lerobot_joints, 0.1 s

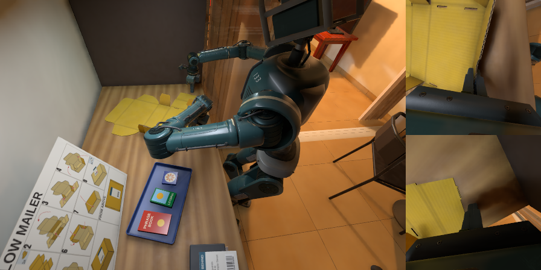R joints 66 47 -79 83 75 -81 28, 510 -284 18, 0 1 -100, 13 -99 -1, 0. L joints 76 28 -103 123 46 -75 18, 373 25 43, 35 -17 -92, -93 -12 -34, 3. Torso joints 408. Base. Camera 84 661 743, 22 -63 -74, -92 -39 6
{"right_j1.pos": 65.9, "right_j2.pos": 46.8, "right_j3.pos": -78.6, "right_j4.pos": 82.7, "right_j5.pos": 75.2, "right_j6.pos": -81.4, "right_j7.pos": 28.0, "right_grip.pos": 0, "left_j1.pos": 75.7, "left_j2.pos": 27.5, "left_j3.pos": -102.8, "left_j4.pos": 122.6, "left_j5.pos": 46.0, "left_j6.pos": -75.0, "left_j7.pos": 18.0, "left_grip.pos": 3, "t1.pos": 407.8, "forward.pos": 0.0, "left.pos": 0.0, "turn_left.pos": 0.0}

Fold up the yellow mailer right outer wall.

{"right_j1.pos": 65.3, "right_j2.pos": 46.2, "right_j3.pos": -78.8, "right_j4.pos": 81.6, "right_j5.pos": 74.8, "right_j6.pos": -80.7, "right_j7.pos": 27.7, "right_grip.pos": 0, "left_j1.pos": 74.8, "left_j2.pos": 27.2, "left_j3.pos": -103.4, "left_j4.pos": 120.8, "left_j5.pos": 47.0, "left_j6.pos": -73.8, "left_j7.pos": 17.0, "left_grip.pos": 3, "t1.pos": 406.9, "forward.pos": 0.0, "left.pos": -0.1, "turn_left.pos": 0.0}
